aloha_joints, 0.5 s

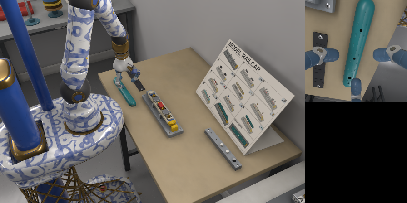R joints 2 12 39 138 -13 32 -117, 304 175 82, 1 2 -100, -96 28 0, 57, tips 0 -36 138, 32 18 138, -32 18 138. Torso joints 581. Base. Camera -10 -893 950, 29 68 -67, 91 -42 -3
[0.034, 0.211, 0.684, 2.410, -0.221, 0.560, -2.036, 0.40, 0.000, -0.036, 0.138, 0.032, 0.018, 0.138, -0.032, 0.018, 0.138, 0.581, 0.000, 0.000, 0.000]

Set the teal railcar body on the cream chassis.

[-0.152, 0.393, 0.617, 2.398, -0.502, 0.470, -1.991, 0.40, 0.000, -0.037, 0.138, 0.032, 0.019, 0.137, -0.031, 0.018, 0.138, 0.581, 0.000, 0.000, 0.000]
